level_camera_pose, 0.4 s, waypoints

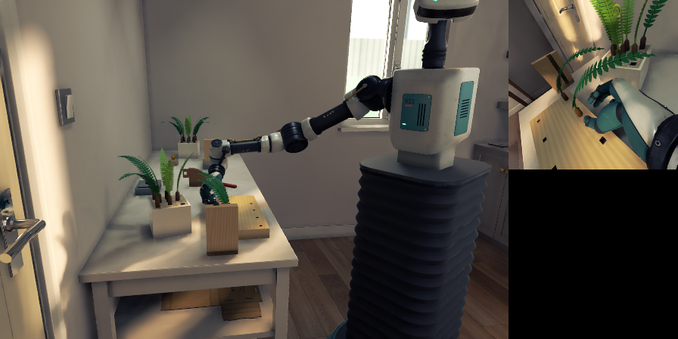R -116 438 1169, 51 61 -61, -77 1 -63, 25, tips 15 27 124, 24 67 126, 6 67 125, -10 40 66, -21 39 60. Base. Camera 1269, 0 26 97, 100 -1 0
R471609542551561439423501437025t500500500i500500500m500500500r500500500l500500500 B500500500

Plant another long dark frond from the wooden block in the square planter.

R476611537551561439423501437025l500500499
